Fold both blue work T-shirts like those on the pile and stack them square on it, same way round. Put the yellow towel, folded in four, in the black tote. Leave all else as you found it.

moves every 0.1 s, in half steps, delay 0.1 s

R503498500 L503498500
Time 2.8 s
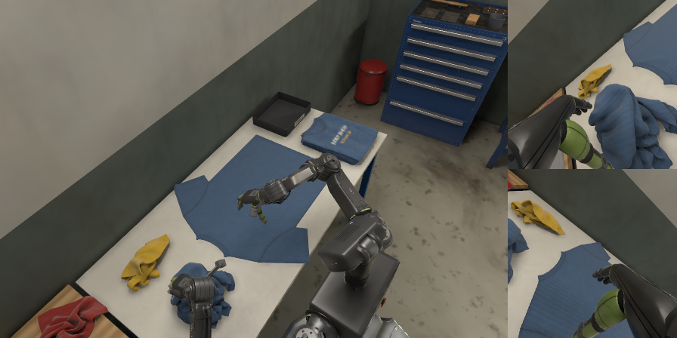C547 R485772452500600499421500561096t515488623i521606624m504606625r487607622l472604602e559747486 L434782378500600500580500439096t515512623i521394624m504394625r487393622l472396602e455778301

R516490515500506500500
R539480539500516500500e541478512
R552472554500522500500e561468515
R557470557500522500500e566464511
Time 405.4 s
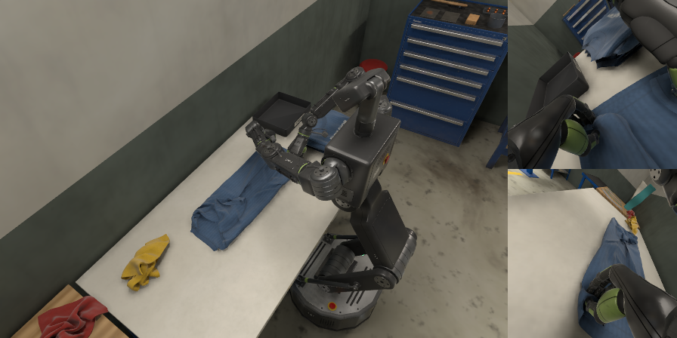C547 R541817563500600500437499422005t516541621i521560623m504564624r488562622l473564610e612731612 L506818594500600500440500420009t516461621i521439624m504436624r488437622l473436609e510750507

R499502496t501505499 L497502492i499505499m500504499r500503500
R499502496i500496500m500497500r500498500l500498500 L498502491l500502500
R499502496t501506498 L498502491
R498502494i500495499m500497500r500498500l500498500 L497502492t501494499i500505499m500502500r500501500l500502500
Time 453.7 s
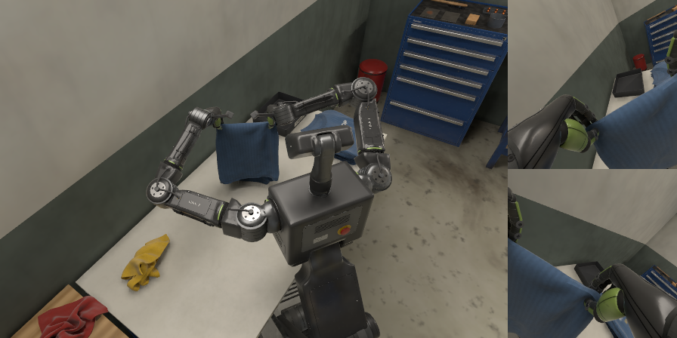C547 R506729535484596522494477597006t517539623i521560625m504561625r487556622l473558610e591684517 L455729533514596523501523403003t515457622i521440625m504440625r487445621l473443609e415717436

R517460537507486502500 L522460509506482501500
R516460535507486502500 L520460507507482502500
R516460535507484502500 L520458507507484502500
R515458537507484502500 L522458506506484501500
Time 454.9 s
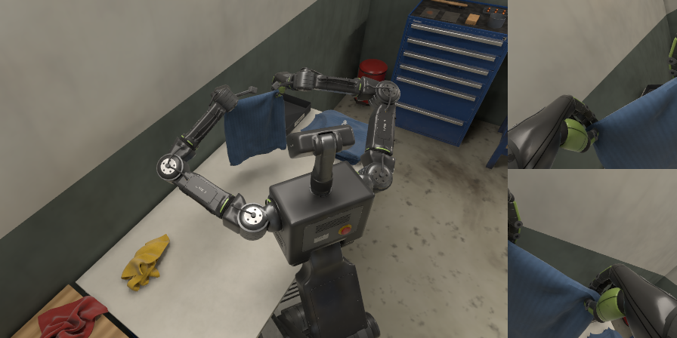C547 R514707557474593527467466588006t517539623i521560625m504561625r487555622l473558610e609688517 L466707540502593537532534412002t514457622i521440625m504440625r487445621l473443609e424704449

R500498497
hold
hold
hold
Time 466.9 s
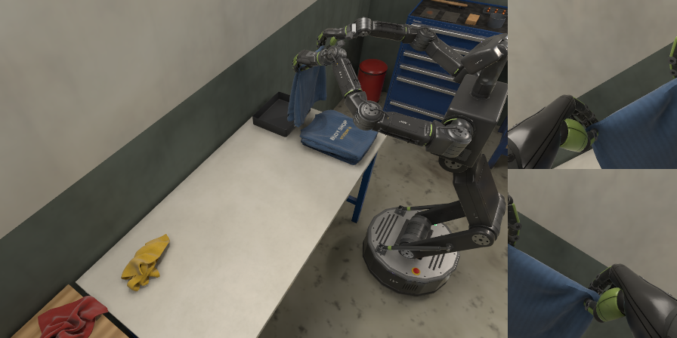C547 R573713654457590510425458551006t518539623i521560626m504560625r487555621l473557610e687698639 L545713611474590535576542451002t514457622i521440625m504440625r487444621l473443609e598708513

R500534500 L502532499
R502532499 L500532500
R502530499 L500532500
R502530499 L502530499
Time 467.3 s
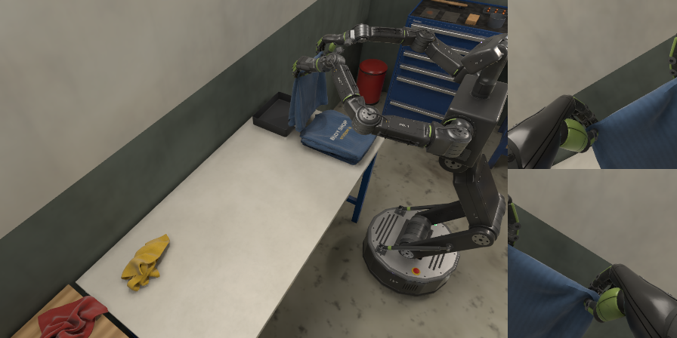C547 R573721654457590510425458551006t518539623i521560626m504560625r487555621l473557610e688701641 L544721612473590535576542451002t514457622i521440625m504440625r487444621l473443609e597712512

R502530499 L502528499
R503518500 L502518499
hold
hold
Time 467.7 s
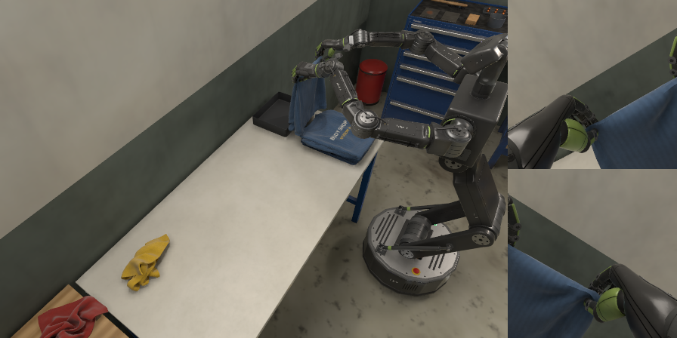C547 R572727654457590510425458551006t518539623i521560626m504560625r487555621l473557610e688704642 L544727612474590535576542451002t514457622i521440625m504440625r487444621l473443609e597715511

hold
R503496498
hold
R502496496 L502494496
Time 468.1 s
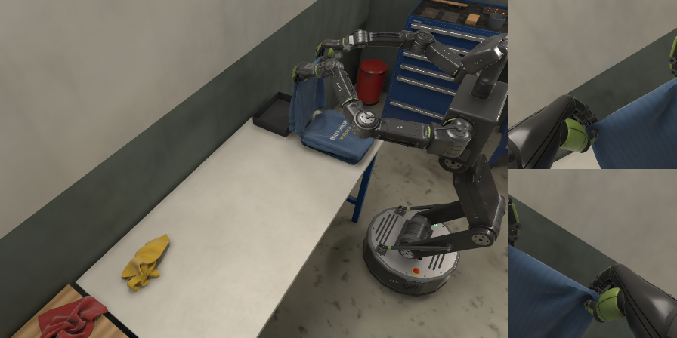C547 R572727654457590510425458551006t518539623i521560626m504560625r487555621l473557610e688704642 L544727612474590535576542451002t514457622i521440625m504440625r487444621l473443609e597715511

hold
hold
R505496496
hold
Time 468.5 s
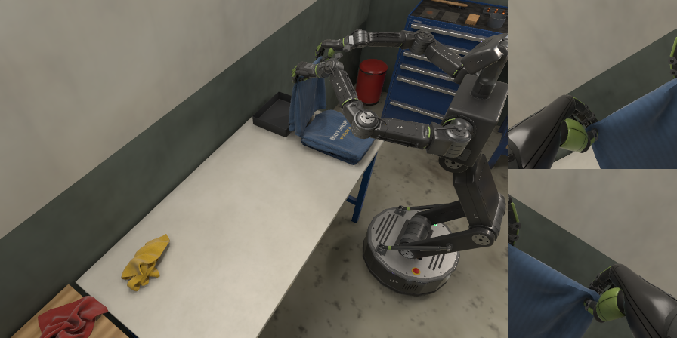C547 R572727654457590510425458551006t518539623i521560626m504560625r487555621l473557610e688704642 L544727611474590535576542451002t514457622i521440625m504440625r487444621l473443609e597715511

hold
hold
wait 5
R508512497 L509512496e499504496
R512526493 L514526492e496510488
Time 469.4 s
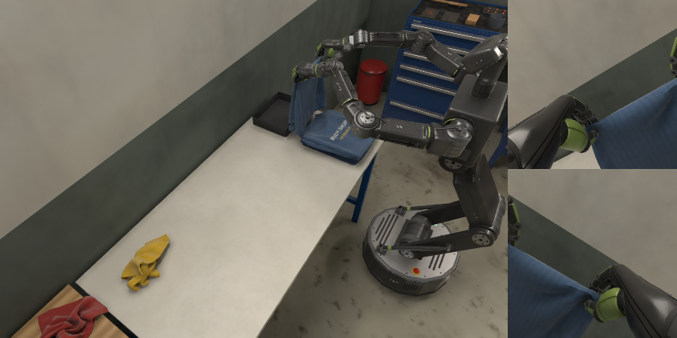C547 R572727654457590510425458551006t518539623i521560626m504560625r487555621l473557610e688704642 L544727611474590535576542451002t514457622i521440625m504440625r487444621l473443609e597715511

R514532489 L513532490
R514528489 L513530490
R514532492 L514534489
R514530489 L514528489
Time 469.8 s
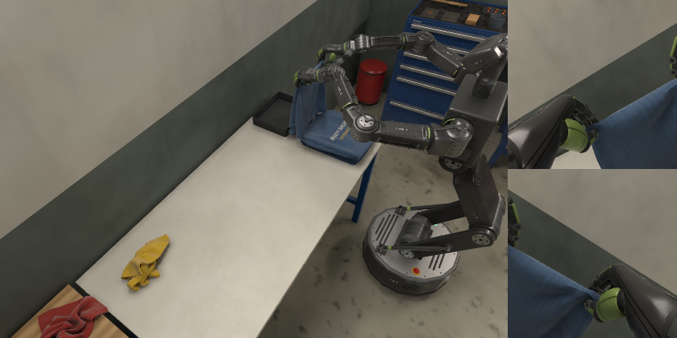C547 R575733653457590510425458551006t518539623i521560626m504560625r487555621l473557610e691707644 L546733610473590535576542451002t514457622i521440625m504440625r487444621l473443609e596718507

R521522485501500502500 L521522485
R529512481502500503500e520502513 L529514481501500502500
R533508478 L531510477502498503500
R533508478501500502500 L532508479
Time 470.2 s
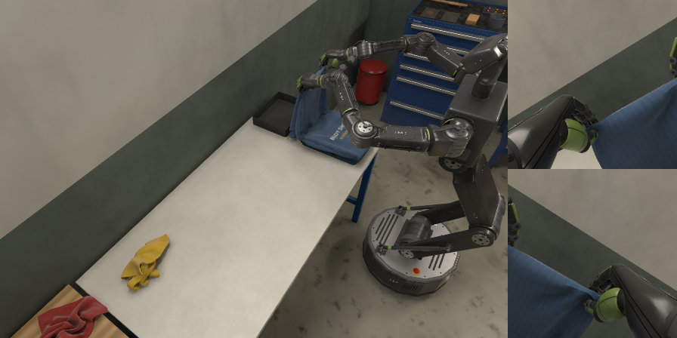C547 R579739650456589511425457551006t518539623i521560626m504560625r487555621l473557610e694709647 L550739607473589536576543451002t514457622i521440625m504440625r487444621l473443609e595722503

R532510479501500502500 L532508479501500502500
R530510480502500503500 L530510480502500503500
R530510480 L529510479e498502477
R532508479501500502500e506506505 L532508479501500502500e497502480
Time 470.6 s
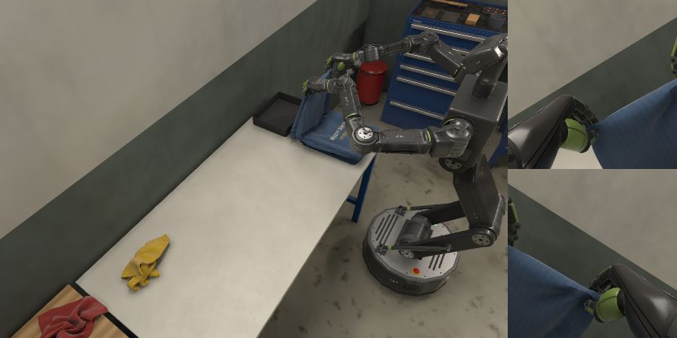C547 R585741646454588513426455550006t518539623i521560626m504560625r487555621l473557610e699710650 L557741603471588537576545452002t514457622i521440625m504440625r487444621l473443609e594724497

R532506479501500502500e516502508 L532506479501500502500
R532506479501500502500e516504508 L532508479501500502500
R530510480501500502500e516508508 L530506480
R532510479502500503500e512508506 L530510480501500502500
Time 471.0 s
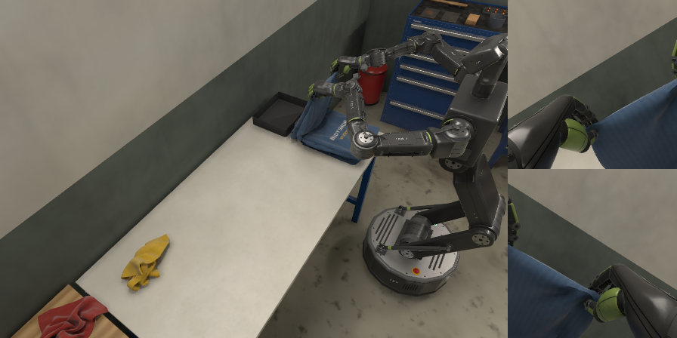C547 R591743642453587514427453550006t518539623i521560626m504560625r487555621l473557610e703711653 L563743599469587538575547453002t514457622i521440625m504440625r487444621l473443609e594725492

R532508479 L530508480502500503500
R532508479501500502500 L532508479
R530508480501500502500 L532508479501500502500
R530508480501500502500 L530508480501498502500
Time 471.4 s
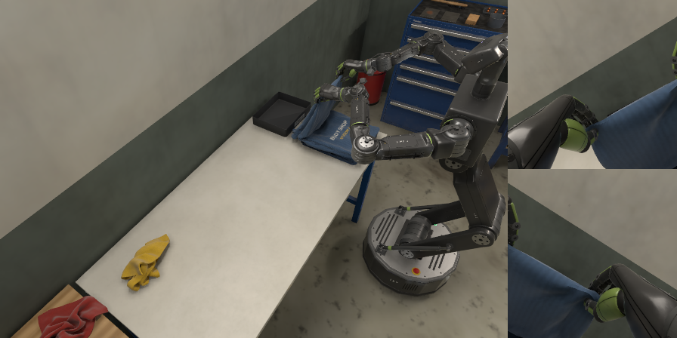C547 R598745637452586515428451550006t518539623i521560626m504560625r487555621l473557610e707713654 L569746595468586539574548454002t514457622i521440625m504440625r487444621l473443609e594727488

R529512479500500503500 L529512481502498503500
R529516481501500504500 L529516481
R529516481502500503500 L529518481502500503500
R529518481502500503500e506506501 L529518481
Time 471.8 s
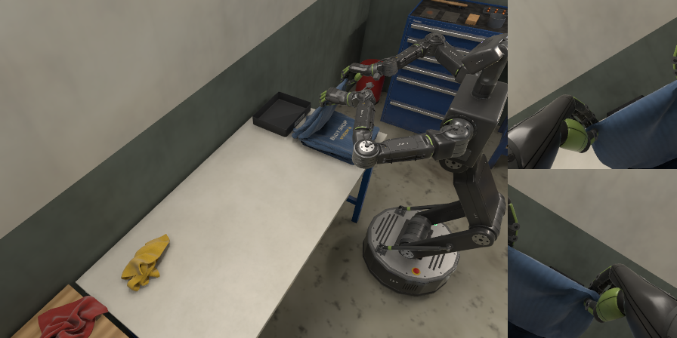C547 R604748633450585515430449550006t518539623i521560626m504560625r487555621l473557610e710715656 L575749591466585540574551455002t514457622i521440625m504440625r487444621l473443609e594730485

R526518481502502503500e504508502 L527518480502500503500
R526516481502500503500e508514504 L526518481
R529516481502500503500e507516502 L527518483501500504500
R529518481e508514504 L529518481
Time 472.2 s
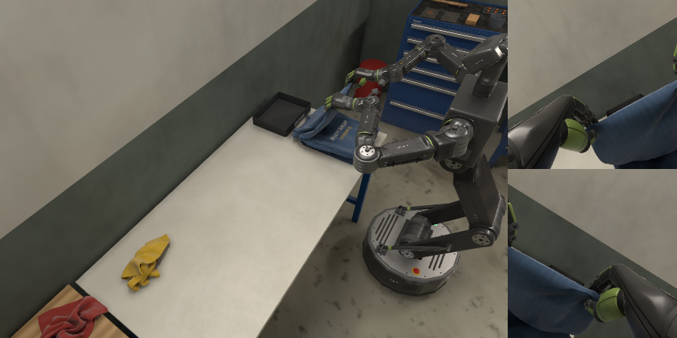C547 R609752630448583517431447549006t518539623i521560626m504560625r487555621l473557610e712718657 L581753587464584542572553456002t514457622i521440625m504440625r487444621l473443609e595733482

R529518481502500503500e507516502 L529516481502498503500
R529520481502500503500e506516501 L529518481e501510492
R529518481502500503500e503516500 L529518481502500503500
R527512483502502503500 L527512483
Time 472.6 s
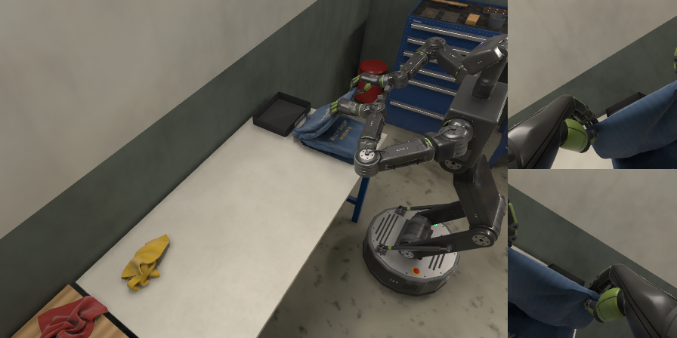C547 R615757626446582518432445548006t518539623i521560626m504560625r487555621l473557610e714721657 L587758583462582542572555457002t514457622i521440625m504440625r487444621l473443609e596736480

R525522484501502502500m500496498 L525524484501500502500
R521522485502500503500 L521522485502500503500
R521522485 L519522486
R521522485501500504500 L520522487502498503500
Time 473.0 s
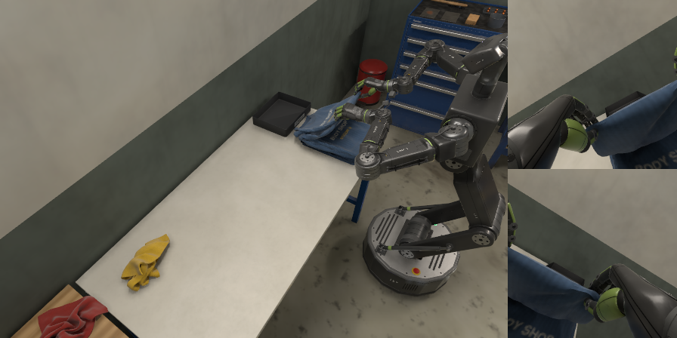C547 R620761623444580520434442548006t518539623i521560626m504560625r487555621l473557610e714725657 L592762580460581544570558458002t514457622i521440625m504440625r487444621l473443609e597739478

R522522486 L522522486
R522522486501500502500 L522522486502500503500
R520520487502500503500e498514497 L522522486502500503500
R521522485e495512496 L521522485
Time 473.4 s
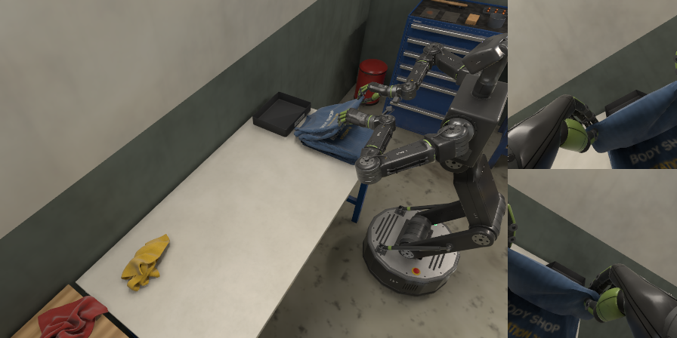C547 R624766620443579521435440548006t518539623i521560626m504560625r487555621l473557610e715730657 L596767577458579545569560459002t514457622i521440625m504440625r487444621l473443609e598743477

R521522485502500503500 L519522486502500503500
R522522486 L522522486
R521522485502500503500 L522522486502500503500
R521522485 L522522486e505514496
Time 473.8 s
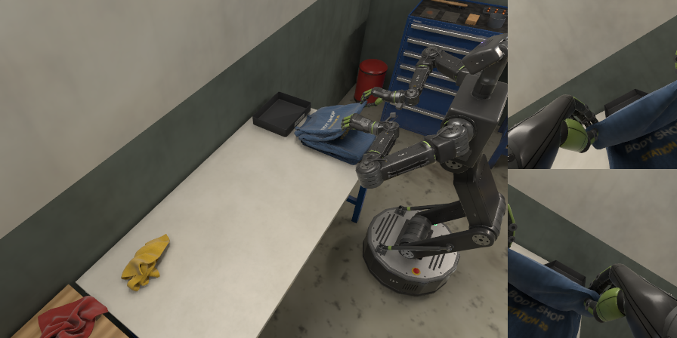C547 R628772617441578522437438547006t518539623i521560626m504560625r487555621l473557610e715733657 L600772574457578546568562460002t514457622i521440625m504440625r487444621l473443609e599748476

R521522485501502502500 L522522486501498502500e504516499
R520522487502502503500 L520522487502498503500e506518501
R520524487502500503500 L520524487
R522524486501500504500 L521526485502500503500
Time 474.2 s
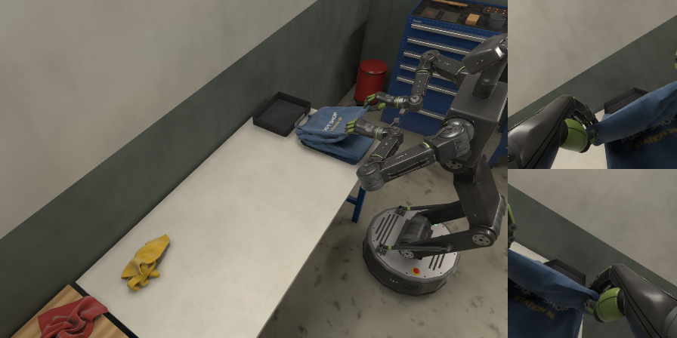C547 R632777614440576524438436547006t518539623i521560626m504560625r487555621l473557610e714738656 L604777572455576547567563462002t514457622i521440625m504440625r487444621l473443609e601752475

R522526486502500506500 L521528485504500505500
R521526485 L521528485
R519526486502500503500e493520490 L520528487502500503500
R519526486502502503500 L520526487504498505500
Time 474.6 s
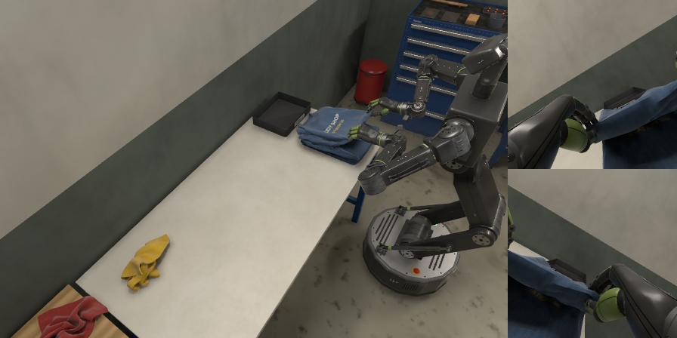C547 R637783612437574525440434546006t518539623i521560626m504560625r487555621l473557610e715744654 L608783569453574548566566463002t514457622i521440625m504440625r487444621l473443609e603756474

R520528487504502505500 L520526487
R520526487e510534490 L520526487502500503500
R513514490 L513516490
R506504495501500502500 L506504495
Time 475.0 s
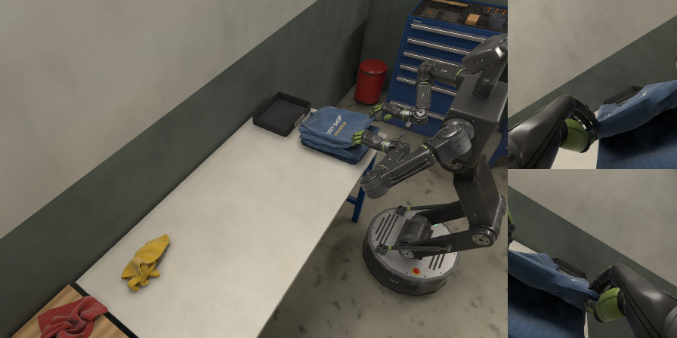C547 R640789609435572527443432545006t518539623i521560626m504560625r487555621l473557610e715750652 L612789566451572549564568465002t514457622i521440625m504440625r487444621l473443609e606761473

hold
hold
hold
hold
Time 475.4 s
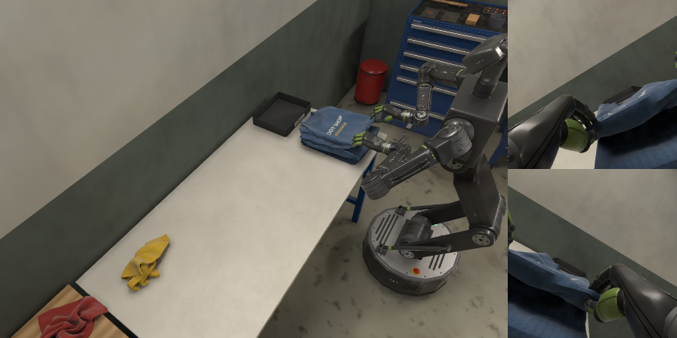C547 R641790609435571527443431545006t518539623i521560626m504560625r487555621l473557610e715752652 L613790566450571549564569465002t514457622i521440625m504440625r487444621l473443609e606762473

R503498500
R501498502 L500498500
hold
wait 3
R506506495 L505506496
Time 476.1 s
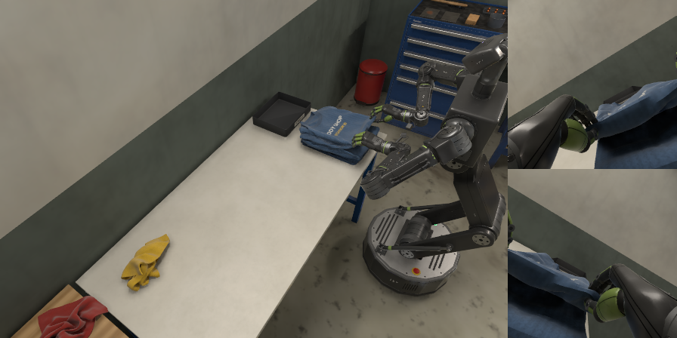C547 R641790609435571527443431545006t518539623i521560626m504560625r487555621l473557610e715751652 L613790566450571549564569465002t514457622i521440625m504440625r487444621l473443609e606762473

R510514493 L510514493501500502500e502506503
R511518492 L511518492
R510518493500500503500e512522493 L510518493501498502500
R510518493e517526493 L510518493
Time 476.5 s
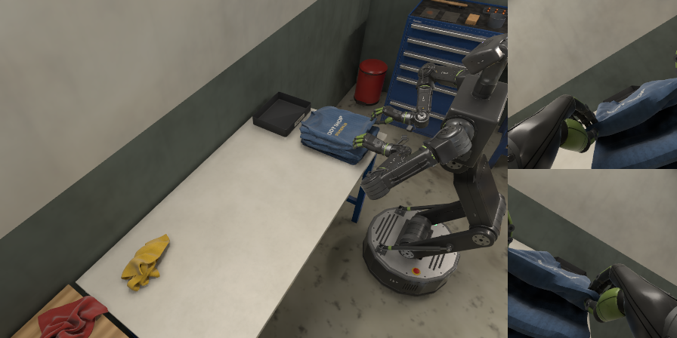C547 R642792608435571527443431545006t518539623i521560626m504560625r487555621l473557610e716754651 L614792565450571550563569465002t514457622i521440625m504440625r487444621l473443609e607763473

R512518493e514524492 L512518493500500503500
R511518492e510518493 L511518494
R510516493 L510518493
R506510495
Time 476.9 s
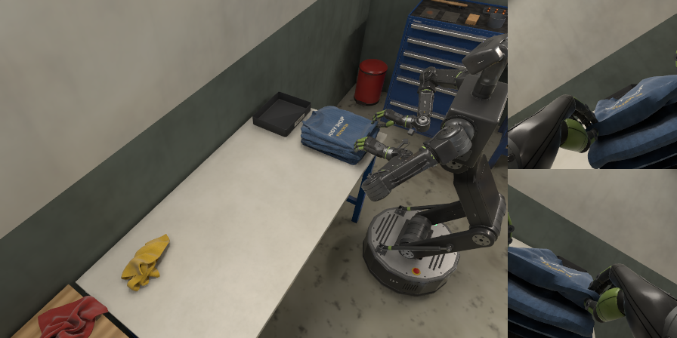C547 R644797607434570527444430545006t517539623i521560626m504560625r487555621l473557610e719759650 L616797564449570549562570466002t514457622i521440625m504440625r487444621l473443609e608765473

L503502498
hold
hold
hold
hold
L502498499
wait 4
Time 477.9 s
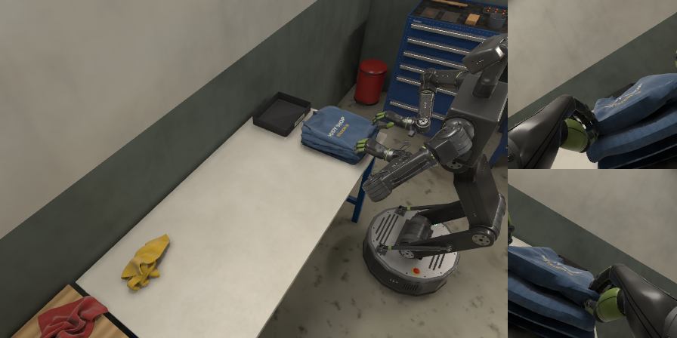C547 R645798606434570527444430545006t517539623i521560626m504560625r487555621l473557610e719759649 L616798564449570550563570466002t514457622i521440625m504440625r487444621l473443609e609766473

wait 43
R502496499t499512496 L502496499t503491497
R500492500501500502500t499505498i500494498m500499499r500504501l499503500 L500494500t502498499i500504498m500501499r500497500l499497500
R500490500t498495501i500501499m500503500r500509501l499509500 L500492500503500500500t501509502i500498500m500497500r500492500l500493500
Rt498490501i500505499m500505500r500510500 L500492500t501514502i500495500m500495500r500490500l499490500
R502496499t498488501i500506500m500505500r500509500l500507500 L502494499t500515502i500493501m500494501r500492500l500492500
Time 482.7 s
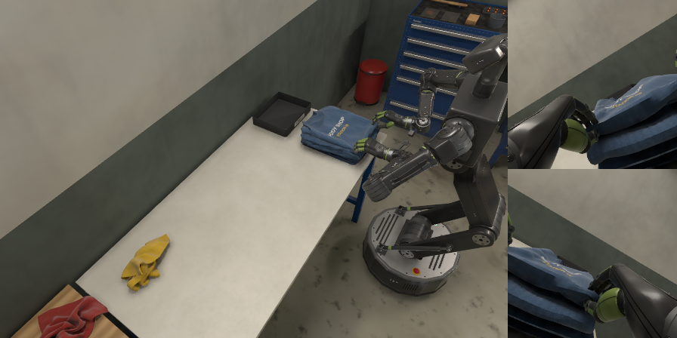C547 R644797606434570527444430544010t517536624i521561625m504562625r487560622l472562610e719759649 L616797564449570550562570466007t515461623i521440625m504439625r487440621l472438609e609766473

Rt498490500i500506500m500504500l501505500 Lt500510501l500495500
Rt499496500i500502500m500502500 Lt500504500r500498500
Ri500501500l500503500 Lt500501500l500498500
Lr500499500
hold
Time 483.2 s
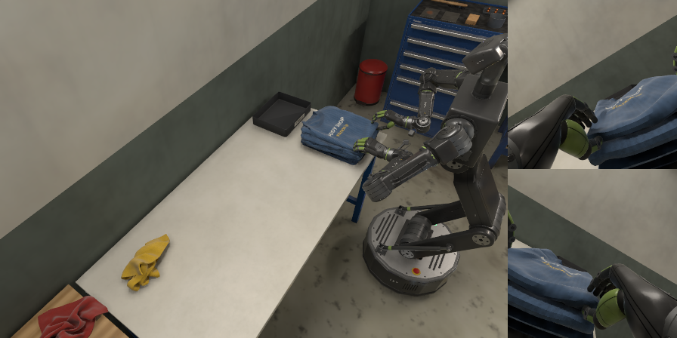C547 R644797606434570527444430544026t515526624i521567625m504567625r487567622l472569610e719759649 L616797564449570550562570466025t515473624i521433625m504434626r487433621l472431609e609765473

hold
B496500500
B484500500
L506496498500500500500 B468500500
B456500500
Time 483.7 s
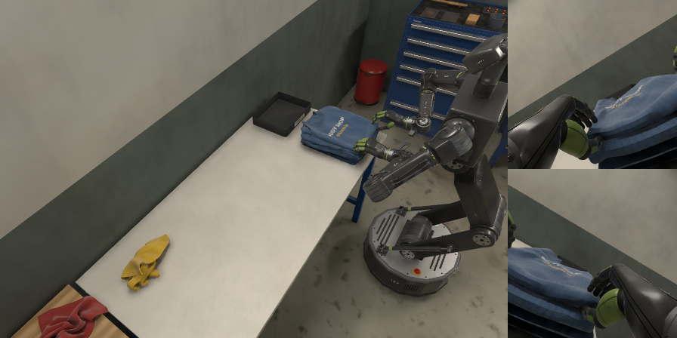C547 R645798606434570527444430545026t515526624i521567625m504567625r487567622l472569610e721759648 L617798563449570550563570466025t515473624i521433625m504434626r487433621l472430609e611765471

R511492492 B452500500
B456500500
B469499500
B486499500
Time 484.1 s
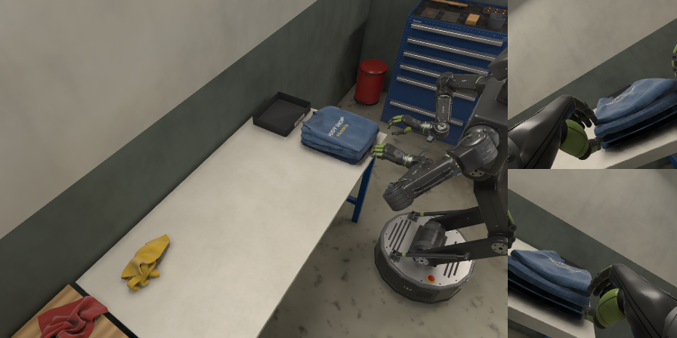C547 R664796593433569527445429544026t515526624i521567625m504567625r487567622l472569610e737759637 L636796550449569550562571466025t515473624i521433625m504434626r487433621l472430609e627766461

L487504510
hold
hold
hold
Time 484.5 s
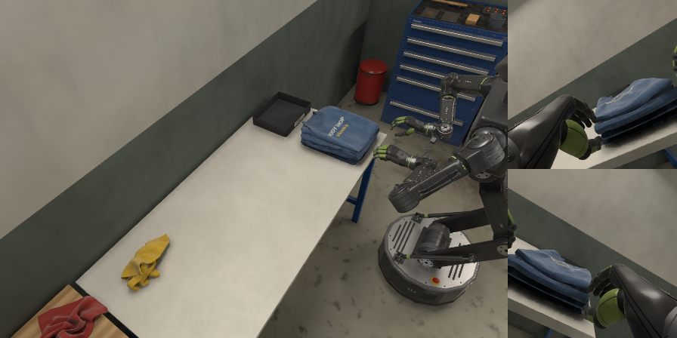C547 R665797593434570527444430545026t515526624i521567625m504567625r487567622l472569610e740759635 L636797550449570550563570466025t515473624i521433625m504434626r487433621l472430609e630765459

hold
hold
hold
L498500501
